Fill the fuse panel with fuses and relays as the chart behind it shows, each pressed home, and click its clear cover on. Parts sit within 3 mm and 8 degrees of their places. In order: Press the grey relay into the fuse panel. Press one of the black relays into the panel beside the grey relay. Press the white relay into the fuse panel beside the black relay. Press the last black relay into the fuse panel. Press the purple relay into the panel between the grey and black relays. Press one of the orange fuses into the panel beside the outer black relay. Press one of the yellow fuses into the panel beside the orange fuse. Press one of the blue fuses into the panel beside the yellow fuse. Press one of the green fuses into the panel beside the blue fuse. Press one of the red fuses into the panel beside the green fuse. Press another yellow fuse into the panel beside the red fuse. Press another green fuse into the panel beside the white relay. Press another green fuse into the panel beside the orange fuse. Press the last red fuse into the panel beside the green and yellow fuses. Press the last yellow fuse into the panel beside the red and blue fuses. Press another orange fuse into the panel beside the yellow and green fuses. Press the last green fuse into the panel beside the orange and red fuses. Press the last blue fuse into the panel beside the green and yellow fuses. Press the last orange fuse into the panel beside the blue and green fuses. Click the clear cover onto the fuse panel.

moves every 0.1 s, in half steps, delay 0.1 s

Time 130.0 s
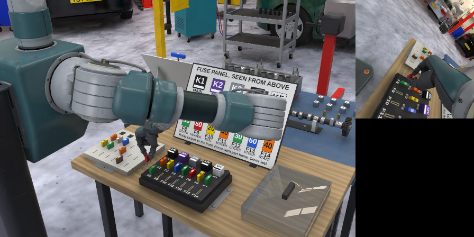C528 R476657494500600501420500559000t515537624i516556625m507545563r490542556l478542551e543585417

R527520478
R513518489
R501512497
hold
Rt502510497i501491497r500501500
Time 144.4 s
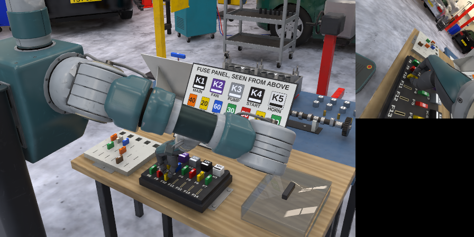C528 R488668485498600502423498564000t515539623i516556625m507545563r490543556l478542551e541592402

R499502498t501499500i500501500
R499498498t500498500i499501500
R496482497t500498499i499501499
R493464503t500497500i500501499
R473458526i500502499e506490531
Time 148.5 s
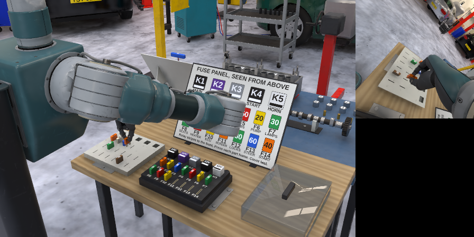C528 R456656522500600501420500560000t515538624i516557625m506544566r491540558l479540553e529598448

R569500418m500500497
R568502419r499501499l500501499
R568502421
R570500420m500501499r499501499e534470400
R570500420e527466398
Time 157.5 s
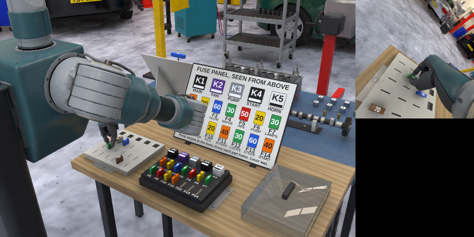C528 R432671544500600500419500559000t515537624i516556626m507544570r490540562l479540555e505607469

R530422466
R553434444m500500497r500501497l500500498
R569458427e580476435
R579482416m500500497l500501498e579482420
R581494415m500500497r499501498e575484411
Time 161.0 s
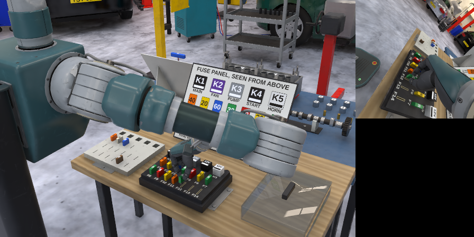C528 R500663477499600501421499561000t516537624i517556626m507545563r490543556l478542551e542585392

R497510499
hold
hold
R496502500
hold
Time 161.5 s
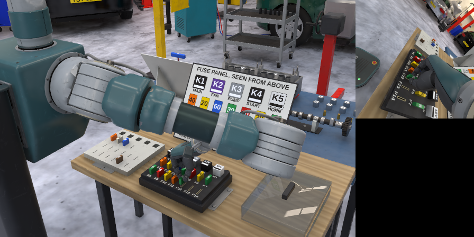C528 R500665477499600501421499561000t516537624i517556626m507545563r490543556l478542551e542586392

R497502499t502514495i502486495m500500501r500500501l500500501
R501504497t503525489i504475488m500500502r500499501l501500501
R502506495t505536481i507465479m500500501
R502508495i507464478
R500512496m500500499r500501499
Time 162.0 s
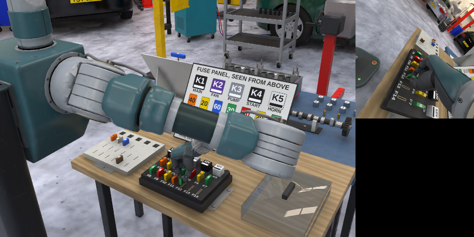C528 R500665476499600501421498561000t516538624i516555626m507545564r490542557l479542552e541586392

R501516497l500500499
R501518497
R501520497
R500524496
hold
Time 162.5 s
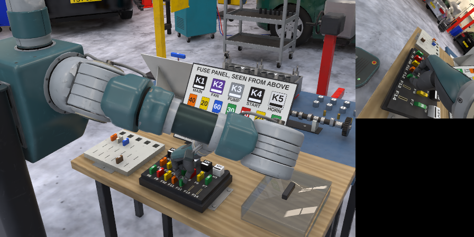C528 R500668476498600501421498561000t516539623i516555626m507545563r490543556l478542551e541587392

R500516496
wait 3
R500510496t502518493i504480492
R499504498t499500500i500499500
R499502498t500499500i500501500
R497498499t500498500i500501500
R497482499t500498500i500501499
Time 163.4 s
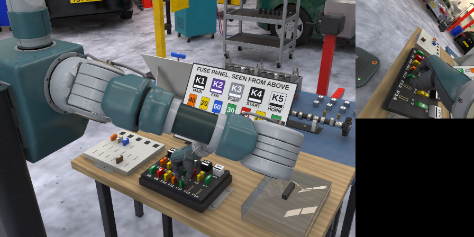C528 R500668476499600501421498561000t515537624i516558626m507545563r490543556l478542551e541587392

R493464503t500497500i500501499
R474458530t501497500i500503499
R452464558m500500502r500499502l500499501e508510558
R436478584t500498500r500497503l500499503e507522590
R429490592499498498500m500499507r500498507l501498506
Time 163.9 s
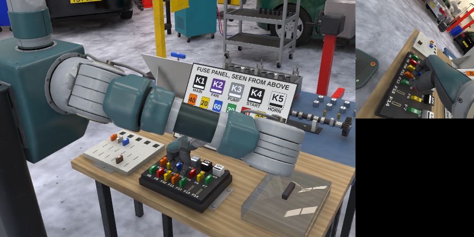C528 R496661482499600501421499561004t516534624i516561625m507545564r490543556l478541551e542587397

R427498593m500499504
R426498591t500499501m500498505r500500503l500499502
R428498590i500499500m499499504r500500502l500500502
R427498593r500500502
R427500593500498500500e463516608
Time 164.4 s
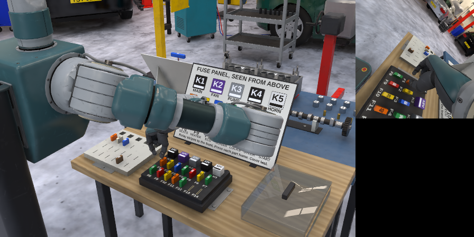C528 R478659505500600500420500560005t515532624i516562625m507542571r490541563l478539557e539595424

R427500593m500501502r500500502l500500502
R429498592
R429498592502500499500
R429502592
R430508591
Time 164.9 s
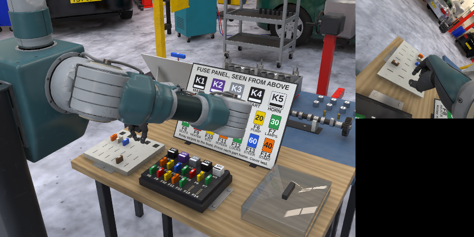C528 R459659531499600499420500560006t515532625i516561625m506543574r490541566l478539559e524600455

R437522581
R446536568502500499500e430512562
R463548544
R483550524
R494542505502500499500
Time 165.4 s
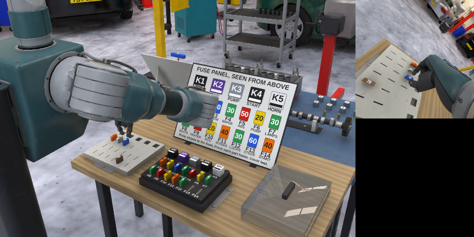C528 R446666548500600499420500559006t515532625i516561625m506543574r490541566l478539559e510602468

R500528500
R499514498
hold
hold
hold
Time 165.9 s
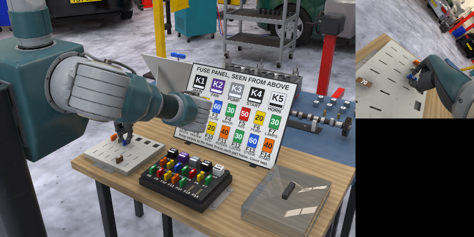C528 R446673549500600500419500559006t515532625i516561625m506543574r490541566l478539559e507605468

hold
hold
hold
R499500498
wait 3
R499502498t500506500i500496500
hold
Rt500506500i501495500
Rt500506500i501495500
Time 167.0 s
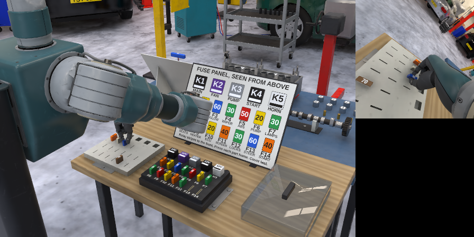C528 R446673549500600500420500559000t515536625i516559626m506543574r490541566l478539559e507606468

Rt500504499i500496499
Rt501508497i501493497m500500498r500500498l501500498
Rt501510496i502490496m500500497r500500497
R497498499t501510496m500500497l501501497
R497482499t501511496i502489496m500500497r500500497
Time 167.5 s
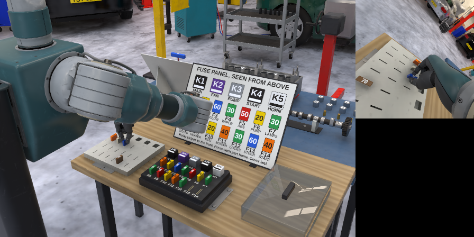C528 R446673549500600500420500559000t515538624i517557625m506544571r490541563l479539557e507606468

R500464496m500500497r500500497l501500498
R508440485m500500497l500500498
R519426471i501489497m500500497r500500497l500500498
R537432447
R552452428m500500497r500501497l500501498e573472443
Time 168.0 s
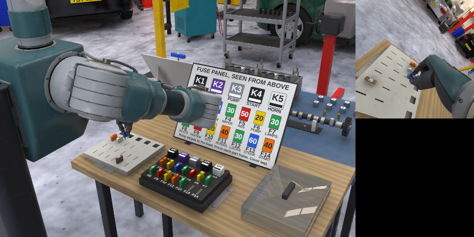C528 R450659544500600501420500559000t515538624i516557626m506544567r490541559l479540554e516600464

R561476415e574480427
R564490412m500500497r499501498l500501498
R565500409
R564502412
R564502412m500501499r500501499l500501499
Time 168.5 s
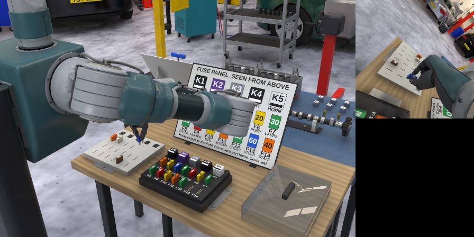C528 R465656524500600501420500560000t515538624i516557626m506544564r490542557l478541552e531597447

R564500412
R564500412e537476400
R565500413e529472399
R565500413e522472398
R564500412e517468397
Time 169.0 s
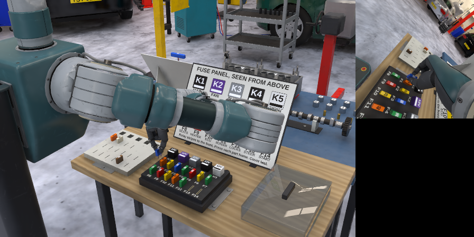C528 R484656499500600501420500559000t515538624i516557626m506545563r490542556l478542551e542591416

R564500412
R563500414
R560504421t502510497i501489496
R553508430
R541514443
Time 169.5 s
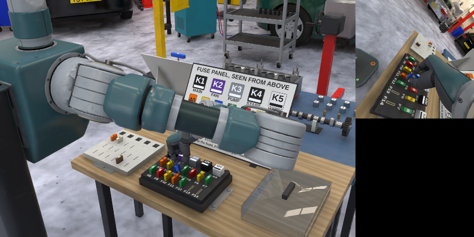C528 R501657478500600500419500559000t515538624i516557626m506545563r490542556l478542551e542583392

R532518456
R518518473
R507516488
R498512496
hold
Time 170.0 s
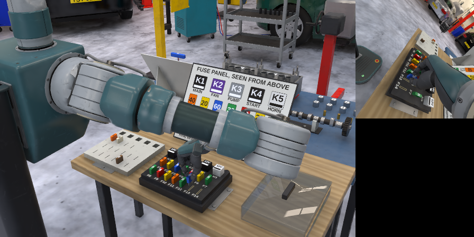C528 R506661472500600500419500559000t515538624i516557626m506545563r490542556l478542551e541582387

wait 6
R496498502
hold
hold
hold
R500508500503504505500
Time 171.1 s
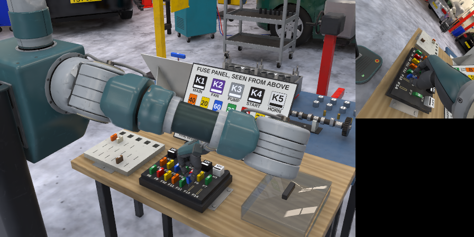C528 R505661472500600500419500559000t515538624i516557626m506545563r490542556l478542551e541582387

R504516498504506509500
R504518498
R499514498
R496510500
R496510500
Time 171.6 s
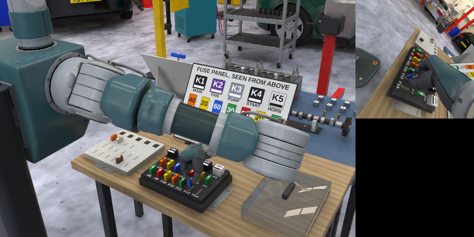C528 R506664472496600502421496561000t515538624i516557626m506545563r490542556l478542551e541584386

hold
R497502499500500500500
hold
hold
R501504497t503514495i503486494
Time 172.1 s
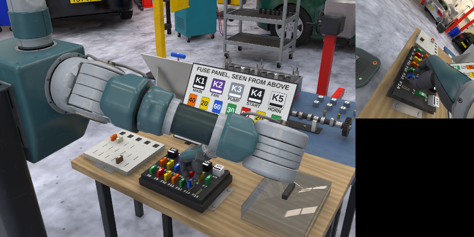C528 R506665472496600502421495561000t515538624i516556626m506545563r490542556l478542551e541584386

R503506496t504525489i505475488m500500501r500500501l501499501
R503510496t506536481i508466479
R499512498t505536481i507465479
R498516496r500501499l500500499
R498516496m500500499
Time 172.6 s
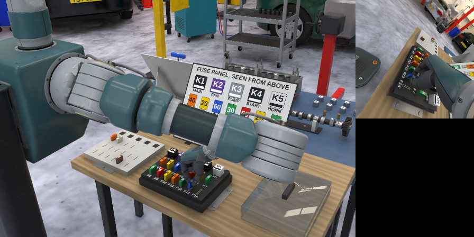C528 R506666472495600502421495561000t516538624i516555625m506545564r490542557l479541552e541584386

R498520496
R500524496
R500522496
Rt504536481i507466480
hold
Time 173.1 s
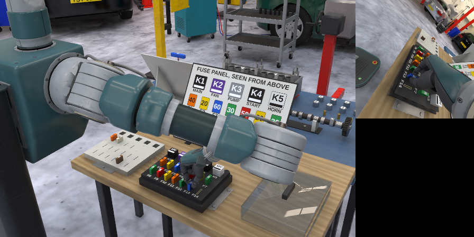C528 R506668472495600503421495561000t516539624i516556625m507545563r490543556l478541551e540585387

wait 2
R499508498t502519492i503481492
R499504498t500499500i500499500
R499502498i500501500
R499498498t500498500i500501500
R497482499t500498500i500501499
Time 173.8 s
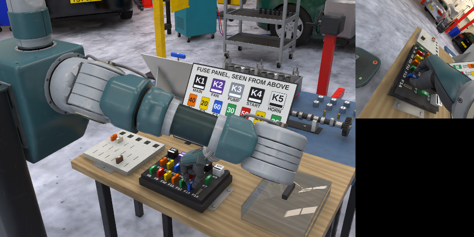C528 R507668472495600502421495561000t515537624i516559626m507545563r490543556l478541551e540585387

R493464503t500497500i500501499
R473456526t500497500i500502499e509486518
R449462555t500497500i500502500m500500502r500499501l500499501e512504548
R430476580t500497500i500501500r500500503l501498503e511524574
R424488587499498498500m500499507r500498506l501498505e506536590
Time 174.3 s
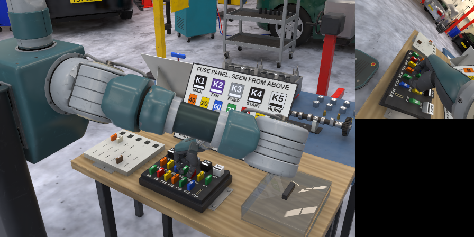C528 R499660481496600502421496561005t515533624i516562625m507545564r490542557l478540552e542585395

R422496588m500499504r500499503e501534599
R422498586m500498505r500497504e496532602
R422498586499500498500m500499504r500498504l500500502e488530605
R422498586e480528607
R422498588l500500502e473524606
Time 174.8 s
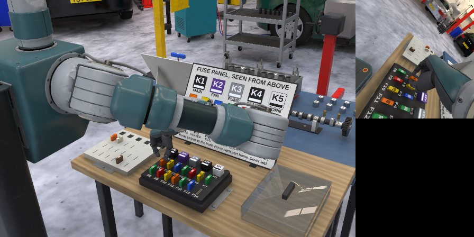C528 R480659504497600500420497560005t515532624i516561625m507542572r490539564l479539557e540594422

R422500588501498497500m500501502r500501501l500500502
R422500586r500501501
R422498588501500497500l500500502
R424498587m499500501
R424498587501500497500
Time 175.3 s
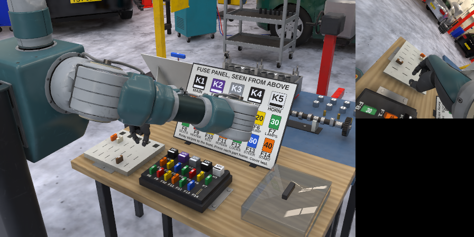C528 R462659524499600500420499560005t515532624i516561625m507543573r490540566l478539559e532598443

R424500587e434502594
R422500588501498497500
R424502587
R423506585
R432522577
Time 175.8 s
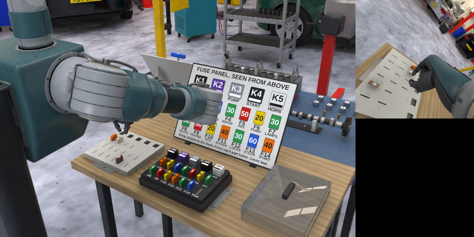C528 R442660549500600499419500559005t515532624i516561625m506543574r490540566l478539560e509600471

R443536565
R464548541
R481550520
R495544504
R499530498
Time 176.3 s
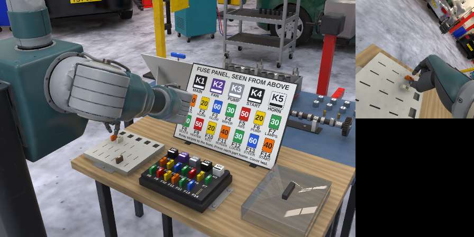C528 R433671559500600499419500559005t515532624i516561625m506543574r490540566l478539560e493605477

R502514499
hold
R499500498
hold
hold
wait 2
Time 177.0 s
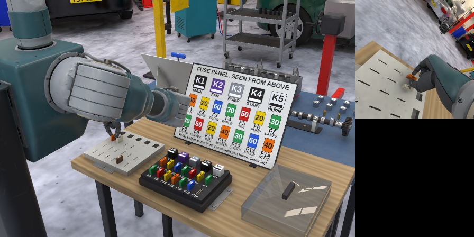C528 R433673559500600500419500559005t515532624i516561625m506543574r490540566l478539560e493606477

R499500498
R501500497
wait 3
R498500496t500504501i500497501
R497502495
Rt500504500i500496500e502494504
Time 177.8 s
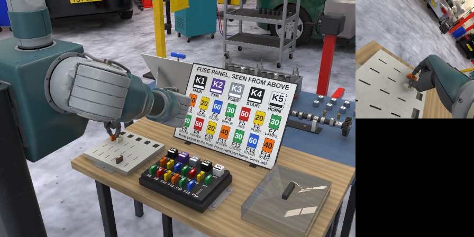C528 R433673558500600500419500559002t515535625i516560626m506543574r490540566l478539560e493606477

Rt500506500i501494500
Rt500506500i501494500
Rt500503499i500497499
Rt501507497i501493497m500500498r500500499l501500498
R499496498t501510495i501489495m501500497r500500497
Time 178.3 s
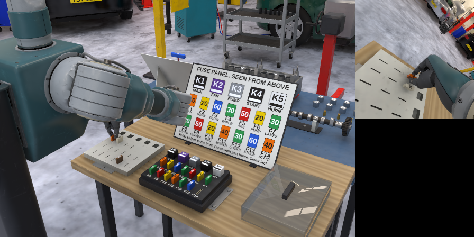C528 R433673558500600500419500559000t515537625i516557626m506543574r490540566l478539560e493605477

R499480498i502490496l501500497
R500458496t501511496i502489496m500500497r500500497l501500497
R511434481m500500497r500500497
R527422463t501511497m500500497l501500498
R551434440m500500497r500500497l500500498
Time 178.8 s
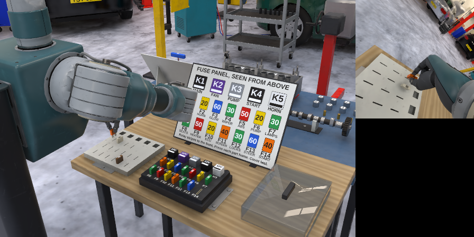C528 R436662555500600500419500559000t515537624i516556625m506543569r491540561l480539555e502600475

R564456421
R574480409m500500497r499500497l500500498e592488427
R575494406e586490419
R578502407m500500497r500501498l500501498e578492412
R576502408
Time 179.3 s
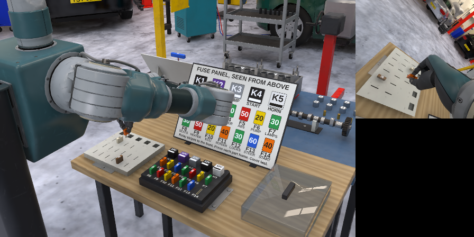C528 R452655536500600501420499559000t515537624i516556626m506544565r490540558l479539553e520597461

R576502408
R575502406m500501499r499501499l500501499
R575502406
R576500408
R575502411m500501499r500502499l500501499e538472393
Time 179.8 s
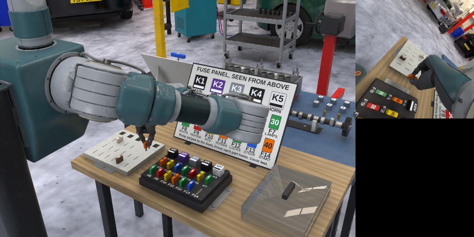C528 R474656511500600501419499559000t515538624i516556626m506544563r490541556l478541551e538594430

R575502411
R575500411
R574500409
R574500409
R574500409
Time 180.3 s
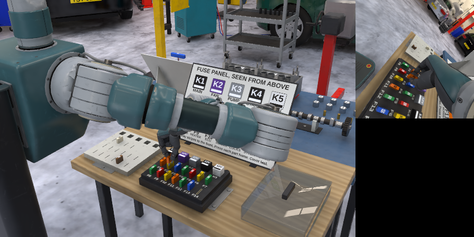C528 R494656487500600501419500559000t515538624i516556626m506545563r490543556l478542550e543586402

R573502416
R565506422
R554512437499502498500
R540518450
R524520471
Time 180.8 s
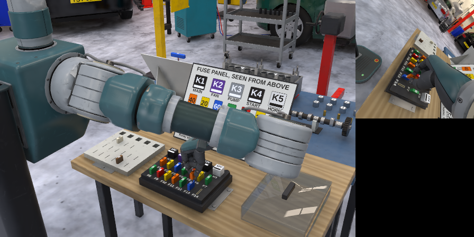C528 R510658469500600501420500560000t515538624i516556626m506545563r490543556l478542550e541579383

R509518487
R500512496
hold
hold
Rt502511497
hold
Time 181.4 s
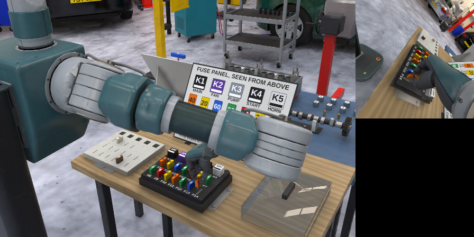C528 R512661467500600500420500560000t515537624i516556626m506545563r490543556l478542550e540579382

hold
hold
hold
R495500503
hold
hold
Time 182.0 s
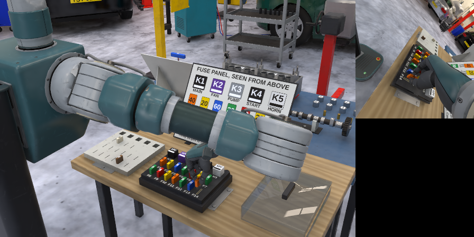C528 R511661468500600500420500560000t515538625i516557626m506545563r490543556l478542550e540580382

R497498499
hold
R497500499
R499508498501502502500
R501516497501504502500
R498516496e501498502
R497512499
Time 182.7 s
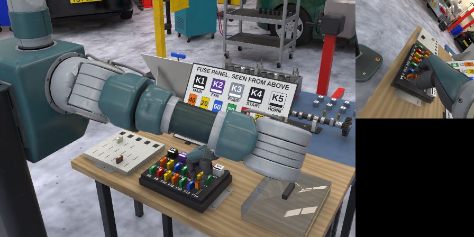C528 R512663467499600500421499561000t515538625i516557626m506545563r490543556l478542550e540580382

R498510501
R497510499
hold
R496502500
hold
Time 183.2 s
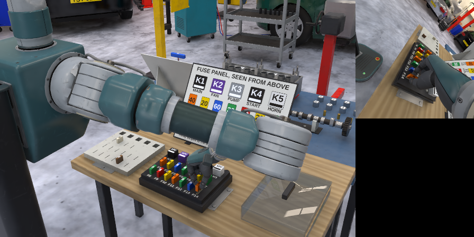C528 R512665467499600501421499561000t515538625i516557626m506545563r490543556l478542550e540580383

hold
R499504498t503514495i502486495m500500501r500500501l501500501
R500506496t504526489i504475489m500499502
R500508496t506536481i507465480
R499512498t506536481i508464479m500499500
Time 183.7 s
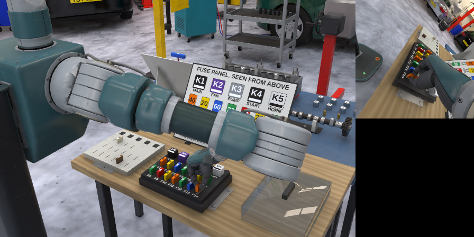C528 R512666467499600501421499561000t516539624i517556626m507545564r490543557l478542551e540580383

R499516498m500500499
R499518498i508464479r500500499
R498520496m500501499
R500522496
R501520497
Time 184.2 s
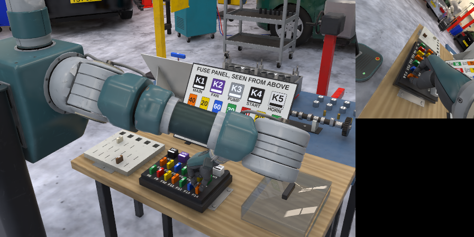C528 R512668467499600501421499561000t515540624i516556626m507545563r490543556l479542551e540582384

hold
Rt505535481
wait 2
R499508498t502519493i504480492
R497502499t501500500i500499500
R497502499t500499500i499501500
R497498499t500499500i499501500
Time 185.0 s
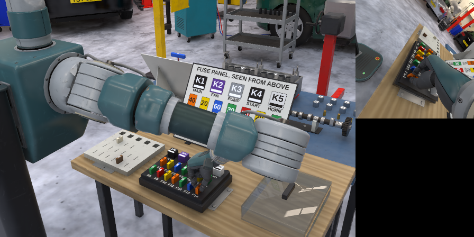C528 R512668467499600501421499561000t515539624i517557626m507545563r490543556l479542551e540582384

R497490499t500498499i500501499
R497480499t500497499i500501499
R497468499t500495500i500503499m500498503r500500503l500499501
R496460500m500499503r500499504l501497503
R496464500m500499507r500497505l501498505
